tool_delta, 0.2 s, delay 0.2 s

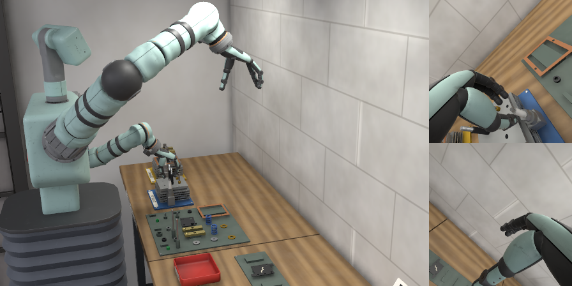R 61 292 1413, 0 100 0, 97 0 24, 81, tips 13 -10 103, 18 89 104, 3 90 105. L -196 743 1938, 0 100 0, -93 0 -37, 26, tips 13 -20 105, 21 -59 105, 5 -59 105. Base. Camera 1756, -1 30 95, 100 3 0

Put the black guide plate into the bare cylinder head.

R500500500 L514499502500500516532t500518500i500482500m500482500 B500500500
